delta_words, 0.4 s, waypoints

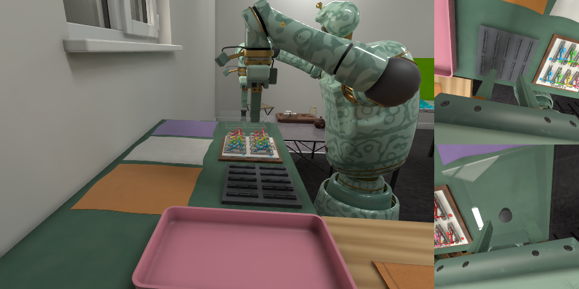R 122 224 1138, 0 100 1, 4 -1 100, 55. L 94 151 618, 1 100 1, 9 -1 100, 39. Base. Camera 346, 0 35 94, 100 -1 0

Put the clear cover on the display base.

R down 16 near 1 close 11 L right 0 B500500500
